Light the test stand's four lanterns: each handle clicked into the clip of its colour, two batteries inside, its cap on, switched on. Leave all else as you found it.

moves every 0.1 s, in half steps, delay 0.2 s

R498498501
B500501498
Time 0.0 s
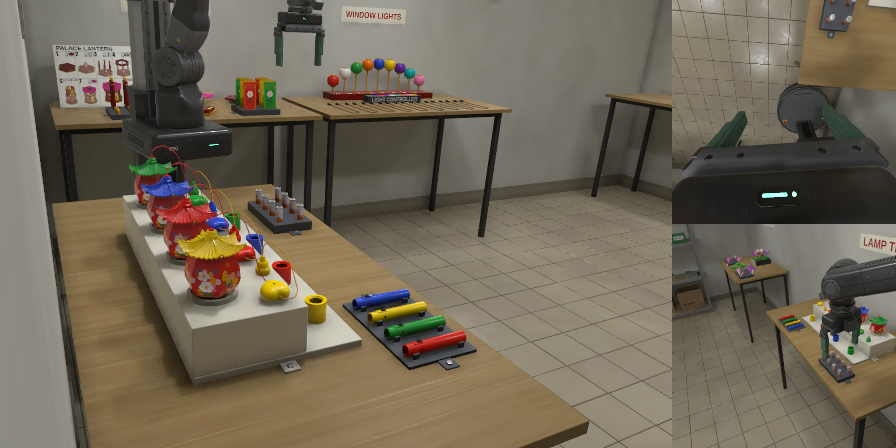C520 R476534643500600500420500440110e406439692

B500505494
B501511489
B501516483
R501500502 B502521478
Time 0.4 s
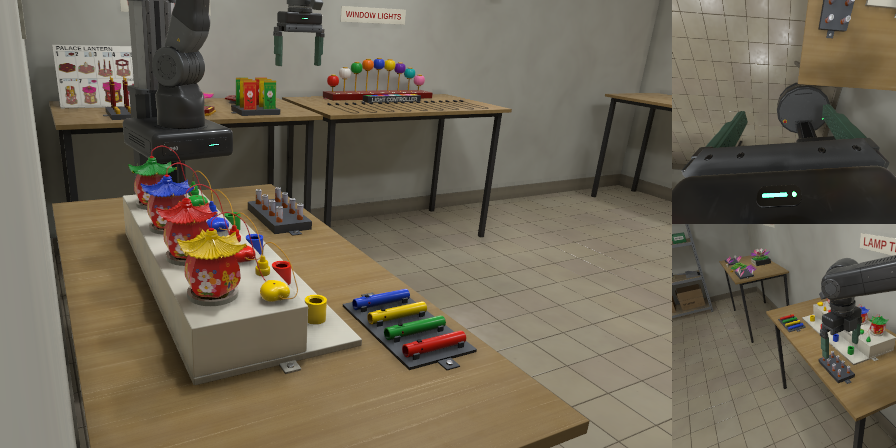C520 R476534643500600500419500441110e407439692

B502526472
B503531467
B503536461
B504541456
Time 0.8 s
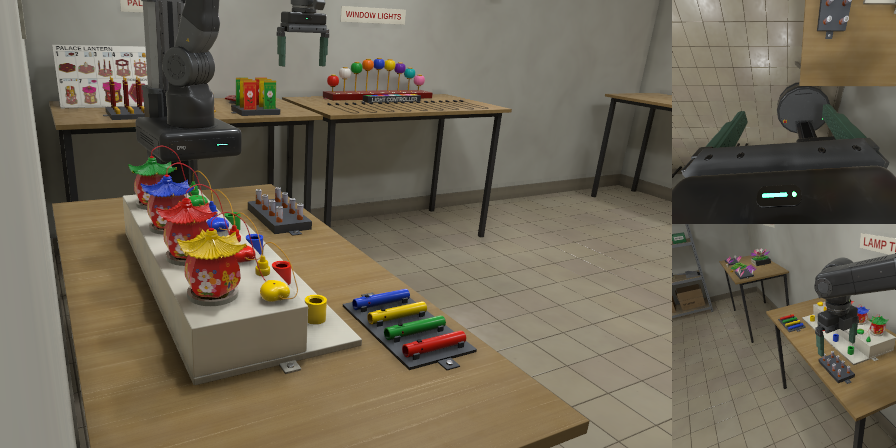C520 R480534640500600500414500449110e415439695

B504545452
B505549448
B506552443
R500500500 B507556439
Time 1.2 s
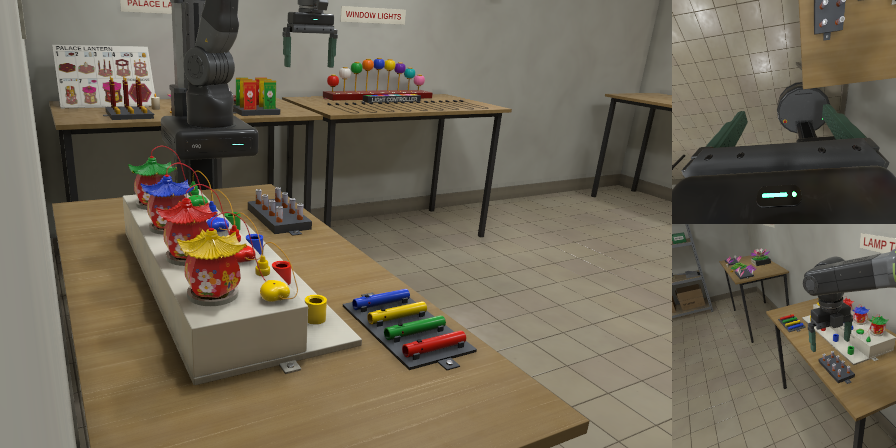C520 R485534635500600500408500462110e429439699

B507559436
B507562433
B508565430
B509568427
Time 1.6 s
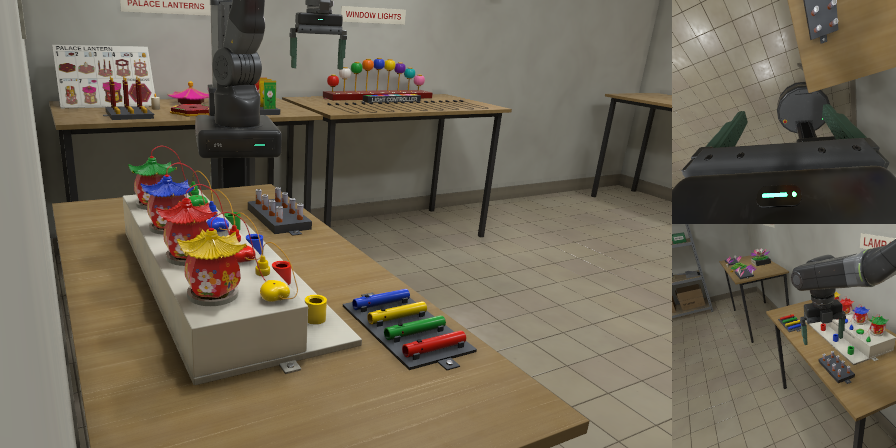C520 R490534627500600500402500480110e447439700

B509570424
B509571423
B510572422
B510573421
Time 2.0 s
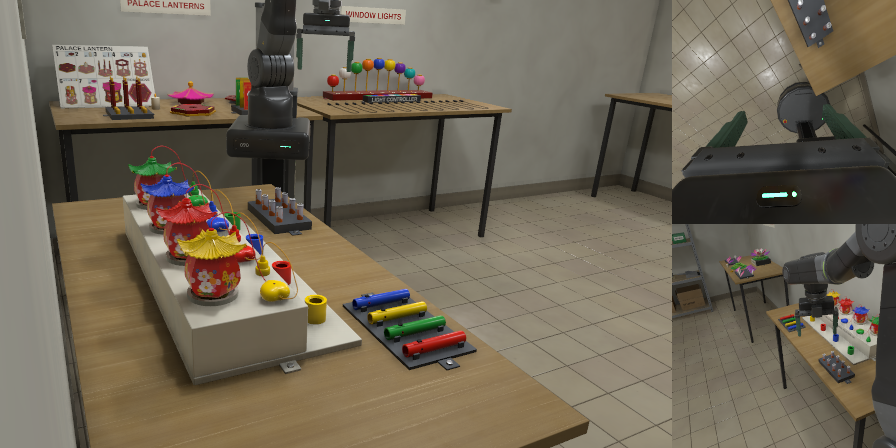C520 R494534616500600500400500503110e469439697

B510573420
B510573419
B510574420
B509573421
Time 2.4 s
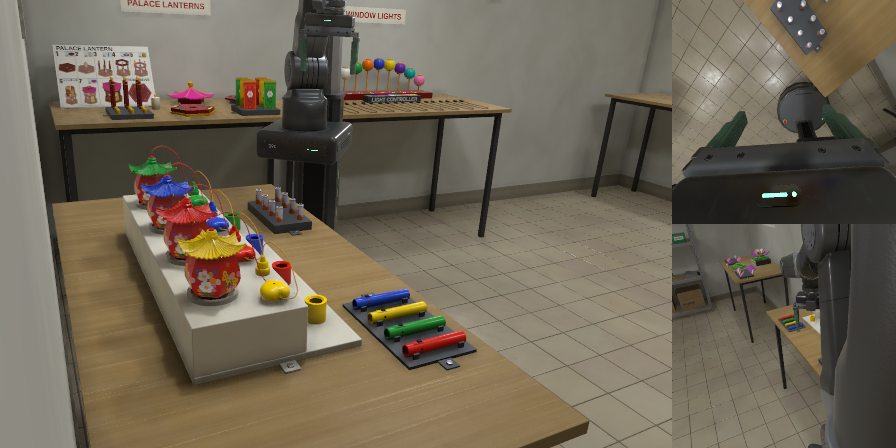C520 R496534604500600500404500527110e491439689

B509572422
B509571423
B509569425
B509567427
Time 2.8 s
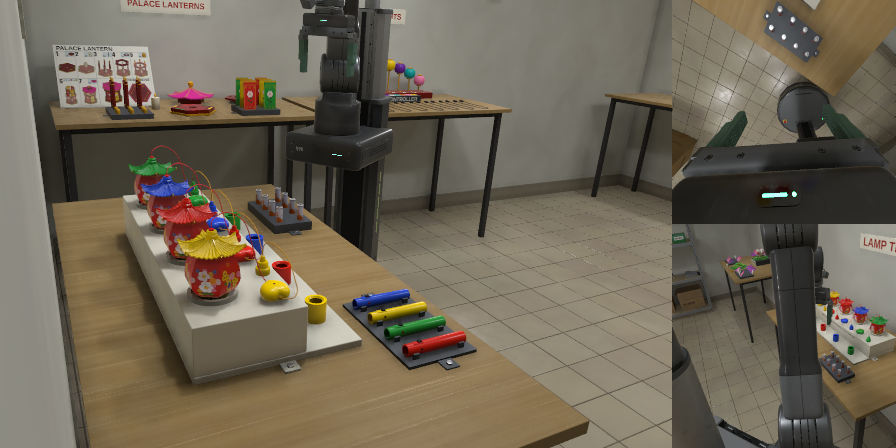C520 R494534592500600500413500549110e510439675

B508565430
B507562433
B507559436
B507555439
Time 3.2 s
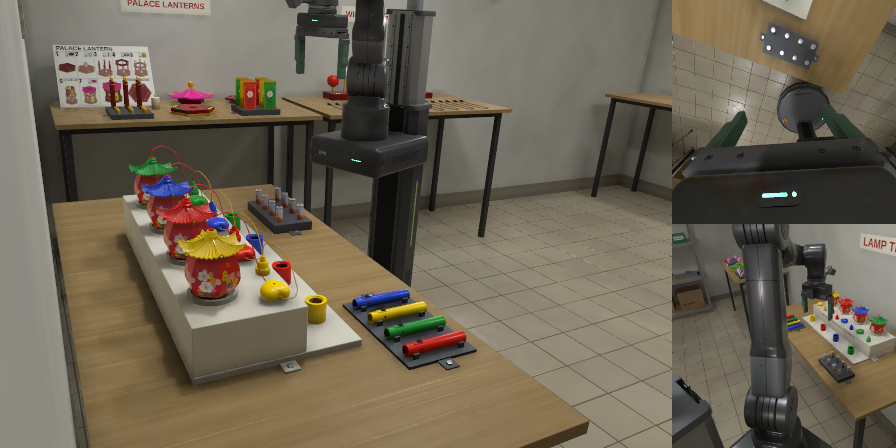C520 R491534582500600500424500564110e521439664

B506552444
B505548448
B504544452
B504540457
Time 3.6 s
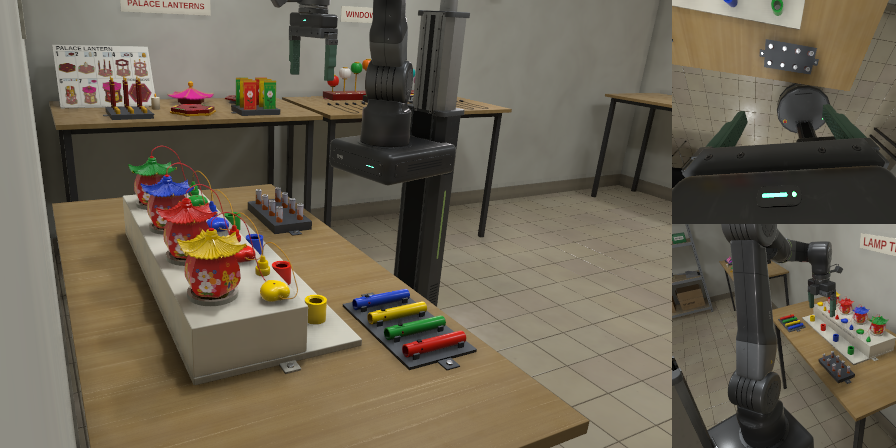C520 R487534575500600500436500577110e530439649

B503535462
B503530467
B502525473
B501521478
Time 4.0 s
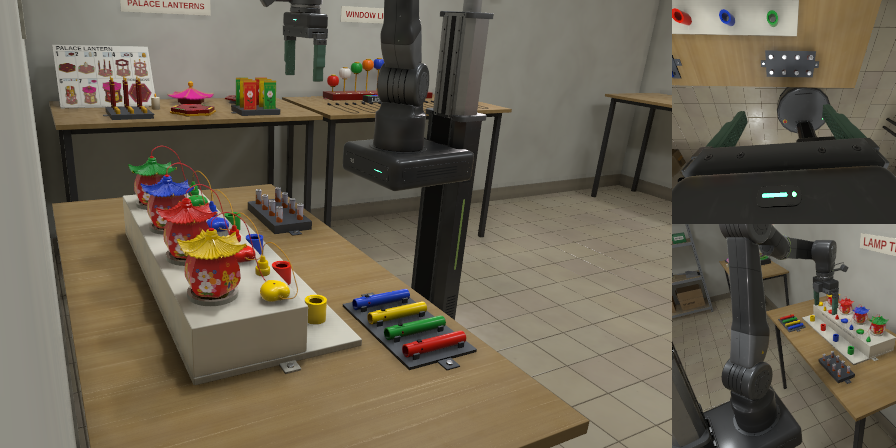C520 R482534569500600500448500585110e536439635

B501515483
B501510489
B500505495
B500505499
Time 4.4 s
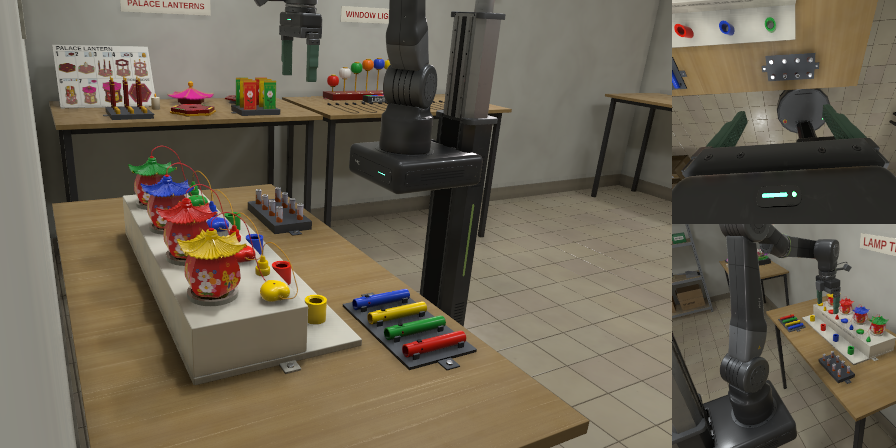C520 R480534567500600500452500588110e538439630

B501511500
B503522500
B504534500
B505544500
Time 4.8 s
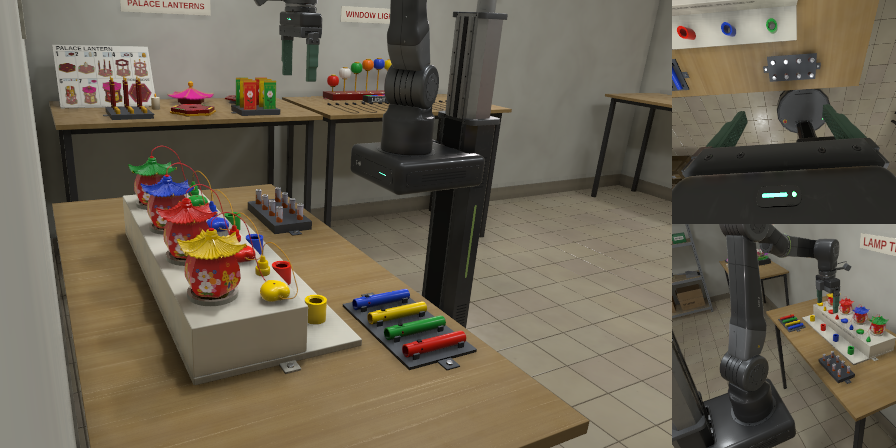C520 R482534564500600500452500588110e540439625

B506551500
B507557500
B507562500
B507565500
